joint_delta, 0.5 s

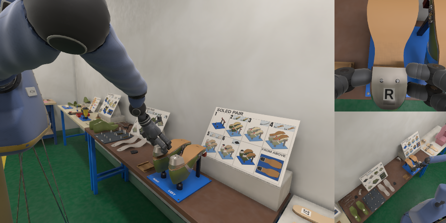R joints 109 53 -122 126 -51 -26 -134, 740 -246 181, 50 13 -86, 31 -95 4, 45, tips 0 -36 162, 15 30 159, -15 33 160. Torso joints 738. Base. Camera 464 -1004 537, 36 91 -19, 93 -37 3

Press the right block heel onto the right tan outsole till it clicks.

R481499498494514486488485t500529483i500476488m500477489 B500500500
